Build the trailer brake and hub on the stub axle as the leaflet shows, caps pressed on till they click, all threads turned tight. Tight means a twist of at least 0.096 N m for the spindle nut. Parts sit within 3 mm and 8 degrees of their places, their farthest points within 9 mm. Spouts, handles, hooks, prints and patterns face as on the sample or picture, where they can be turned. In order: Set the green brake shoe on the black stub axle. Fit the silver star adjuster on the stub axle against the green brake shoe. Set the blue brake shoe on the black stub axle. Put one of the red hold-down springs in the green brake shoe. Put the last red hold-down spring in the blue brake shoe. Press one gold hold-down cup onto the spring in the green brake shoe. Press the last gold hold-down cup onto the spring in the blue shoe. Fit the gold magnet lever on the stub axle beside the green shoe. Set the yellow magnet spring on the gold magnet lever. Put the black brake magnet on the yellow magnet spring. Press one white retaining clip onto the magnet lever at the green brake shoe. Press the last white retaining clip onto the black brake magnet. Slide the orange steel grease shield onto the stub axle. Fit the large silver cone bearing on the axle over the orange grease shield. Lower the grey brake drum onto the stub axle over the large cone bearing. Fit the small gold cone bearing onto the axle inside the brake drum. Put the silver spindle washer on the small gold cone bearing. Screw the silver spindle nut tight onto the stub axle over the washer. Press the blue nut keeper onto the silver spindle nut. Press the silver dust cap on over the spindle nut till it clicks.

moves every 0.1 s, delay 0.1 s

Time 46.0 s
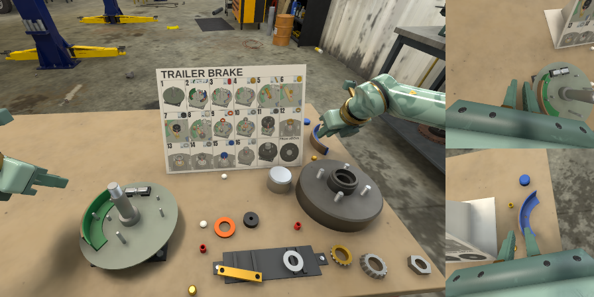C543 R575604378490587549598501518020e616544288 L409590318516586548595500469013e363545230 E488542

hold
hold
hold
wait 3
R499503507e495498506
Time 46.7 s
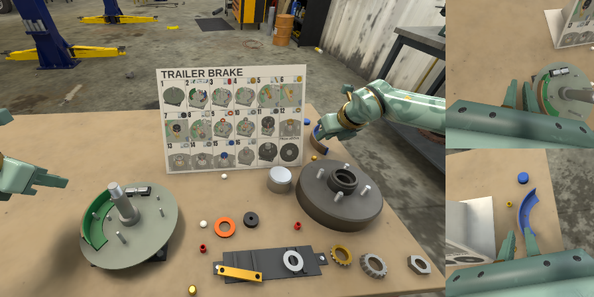C543 R575605378492586549599500517020e615545289 L409590318516586548595500469013e363545230 E488542

R498506514
R497511516
R497515513
R499515507500500500500
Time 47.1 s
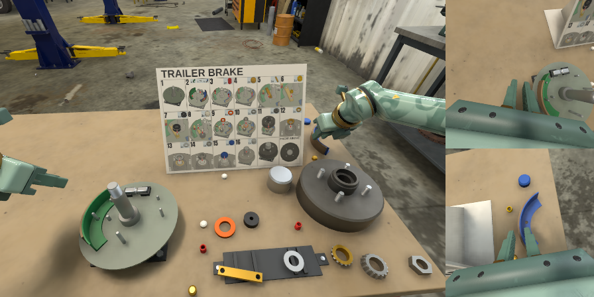C543 R574610384491587549599500517020e610546294 L409590318516586548595500469013e363545230 E488542

R500514502
R500508500
hold
hold
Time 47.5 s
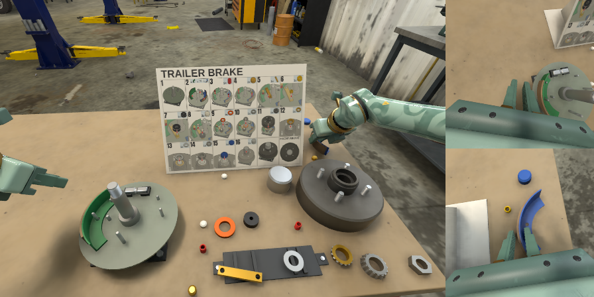C543 R574614385491587549599500517020e609548294 L409590318516586548595500469013e363545230 E488542

R500499499500500500480
hold
hold
hold
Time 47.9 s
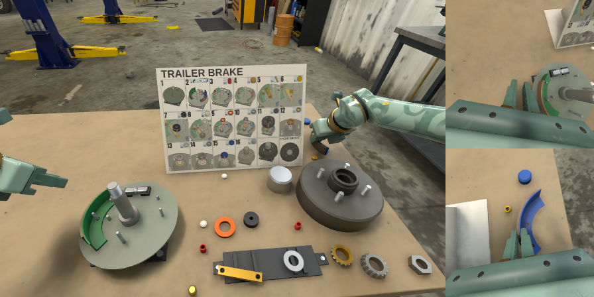C543 R574614385491587549599500517007e609548294 L409590318516586548595500469013e363545230 E488542

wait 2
R500492500
R500482500500498500500
R500468499500492500500
R499457498500487500500
